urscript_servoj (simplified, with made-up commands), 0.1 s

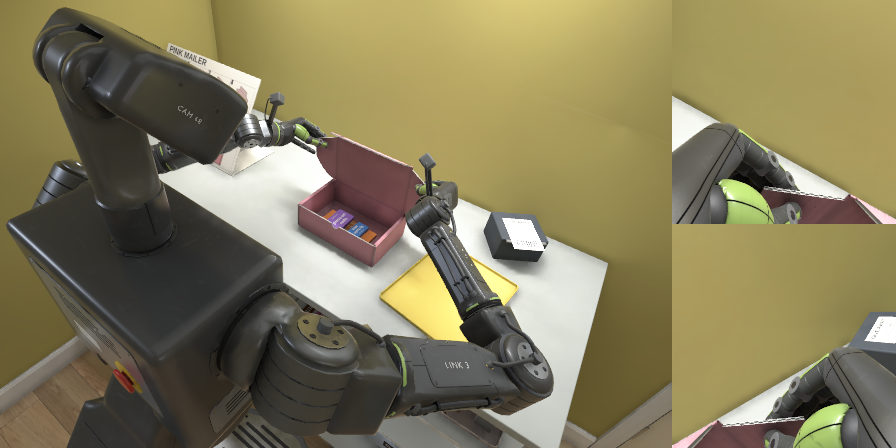R joints 60 39 -64 103 17 -52 128, 635 -91 1010, 51 72 -47, 82 -57 0, 0, tips 16 38 124, 21 51 125, 4 54 126, -12 60 122, -27 52 109. L joints 45 49 -42 101 33 -42 105, 636 207 1008, 51 -72 -47, -82 -57 0, 0, tips 15 -41 123, 21 -53 125, 4 -57 126, -13 -65 121, -28 -53 110. Torso joints 408. Base. Camera -123 -347 1565, 62 41 -67, 59 -80 7
right: servoj([1.0447, 0.6892, -1.1169, 1.7905, 0.2977, -0.8997, 2.2412])
right: rq_move(255)
right: set_thumb([0.016, 0.038, 0.124])
right: set_index([0.021, 0.051, 0.125])
right: set_middle([0.004, 0.054, 0.126])
right: set_ring([-0.012, 0.060, 0.122])
right: set_little([-0.027, 0.052, 0.109])
left: servoj([0.7885, 0.8555, -0.7407, 1.7639, 0.5702, -0.7383, 1.8320])
left: rq_move(255)
left: set_thumb([0.015, -0.041, 0.123])
left: set_index([0.021, -0.053, 0.125])
left: set_middle([0.004, -0.057, 0.126])
left: set_ring([-0.013, -0.065, 0.121])
left: set_little([-0.028, -0.053, 0.110])
set_torso([0.408])
set_base([0.000, 0.000, 0.0000])

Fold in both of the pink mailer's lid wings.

right: servoj([1.0030, 0.6100, -1.1246, 1.8733, 0.1259, -1.1586, 2.3893])
right: set_thumb([0.016, 0.049, 0.120])
right: set_index([0.020, 0.045, 0.122])
right: set_middle([0.004, 0.046, 0.123])
right: set_ring([-0.012, 0.058, 0.121])
left: servoj([0.6974, 0.7780, -0.6861, 1.8989, 0.2955, -0.9663, 2.0491])
left: set_thumb([0.019, -0.064, 0.112])
left: set_index([0.020, -0.040, 0.119])
left: set_middle([0.005, -0.047, 0.121])
left: set_ring([-0.013, -0.063, 0.121])
left: set_little([-0.028, -0.052, 0.110])
set_base([0.000, 0.000, -0.0001])
